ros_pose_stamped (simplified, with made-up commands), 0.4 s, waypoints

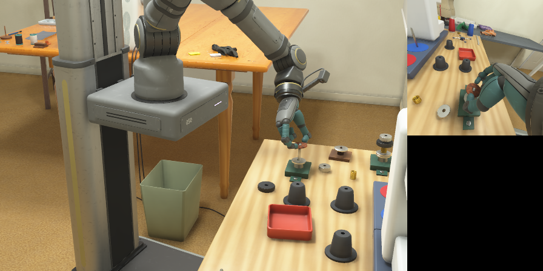R 489 -89 62, 50 -10 -86, -21 -98 0, 17, tips 13 17 90, 14 56 92, 5 37 57. Base. Camera 842 -1147 544, -45 80 -38, 87 49 0
pose: {position: {x: 0.4890, y: -0.0889, z: 0.0624}, orientation: {x: 0.959, y: -0.100, z: 0.264, w: 0.026}}
gripper: {position: 0.0173}
thumb: {thumb_x: 0.0135, thumb_y: 0.0167, thumb_z: 0.0903}
index: {index_x: 0.0143, index_y: 0.0564, index_z: 0.0915}
middle: {middle_x: 0.0051, middle_y: 0.0369, middle_z: 0.0565}
base: {forward: 0.0000, left: 0.0000, turn_left: 0.000}

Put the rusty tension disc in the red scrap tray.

pose: {position: {x: 0.4988, y: -0.1429, z: 0.1069}, orientation: {x: 0.948, y: -0.124, z: 0.292, w: 0.038}}
gripper: {position: 0.0142}
thumb: {thumb_x: 0.0131, thumb_y: 0.0179, thumb_z: 0.0896}
index: {index_x: 0.0146, index_y: 0.0533, index_z: 0.0904}
middle: {middle_x: 0.0051, middle_y: 0.0369, middle_z: 0.0569}
